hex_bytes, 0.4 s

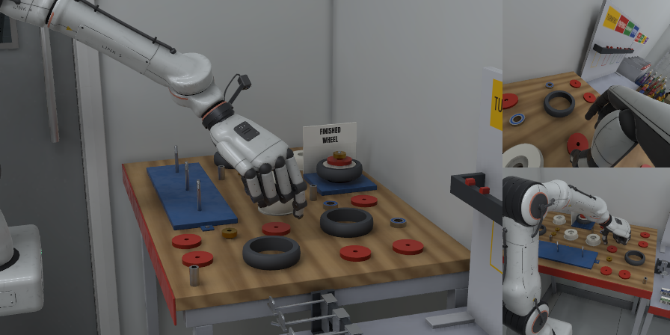R 43 532 1460, 22 96 16, 68 -3 -73, 48, tips 22 19 176, 22 114 178, 9 62 105, -14 57 94, -30 56 85. Base. Camera 590, -1 30 95, 100 2 0

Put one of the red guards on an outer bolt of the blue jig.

83D7BE86884C7DE838A64800800800800800800800800800800800800800800800800800800
